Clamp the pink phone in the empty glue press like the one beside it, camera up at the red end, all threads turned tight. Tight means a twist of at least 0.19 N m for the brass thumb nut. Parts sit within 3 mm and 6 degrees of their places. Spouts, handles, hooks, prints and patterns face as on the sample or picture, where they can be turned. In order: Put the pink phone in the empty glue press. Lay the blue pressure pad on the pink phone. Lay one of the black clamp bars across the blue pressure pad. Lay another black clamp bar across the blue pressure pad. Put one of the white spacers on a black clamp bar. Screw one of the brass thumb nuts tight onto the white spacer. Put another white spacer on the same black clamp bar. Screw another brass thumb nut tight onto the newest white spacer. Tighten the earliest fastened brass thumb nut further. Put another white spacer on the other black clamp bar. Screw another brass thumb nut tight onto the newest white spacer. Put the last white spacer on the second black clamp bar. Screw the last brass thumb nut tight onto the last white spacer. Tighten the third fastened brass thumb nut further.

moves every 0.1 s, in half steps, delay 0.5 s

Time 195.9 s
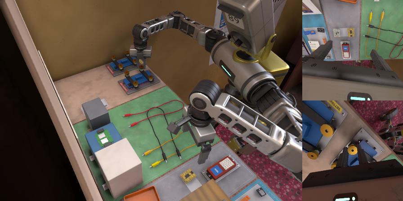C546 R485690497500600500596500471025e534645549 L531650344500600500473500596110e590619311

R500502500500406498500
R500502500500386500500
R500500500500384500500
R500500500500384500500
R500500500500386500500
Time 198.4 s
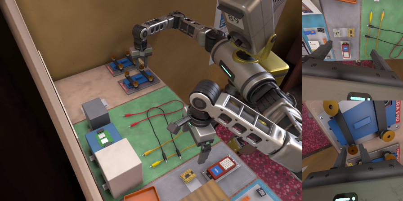C546 R486690497501600500416500446036e534645549 L531650344500600500473500596110e591619311

R500500500500386500500
R500500500500392500500e500494502
R500500500500432500500
R500500500500474500500
R500500500
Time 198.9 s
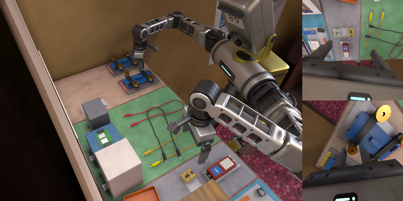C546 R486690497500600500504500400036e534645548 L531650344500600500473500596110e591619311

R500500500
R500500500500508500464
R500500500500546500500
R500500500500590500500
R500500500500610500500
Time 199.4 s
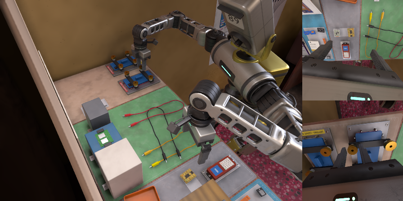C546 R486690497500600501561500421036e534644548 L531650344500600500473500596110e591619311

R500500500500614500500
R500500500500614500500
R500500500500616500500
R500500500502616500500e500494502
R500500500502614500500
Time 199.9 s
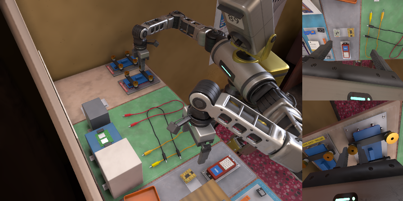C546 R486690497501600500533500406026e534644548 L531650344500600500473500596110e591619311

R500500500502614502500
R500500500502614500500
R500500500502614500500
R500500500502614500500
R500500500500616500500
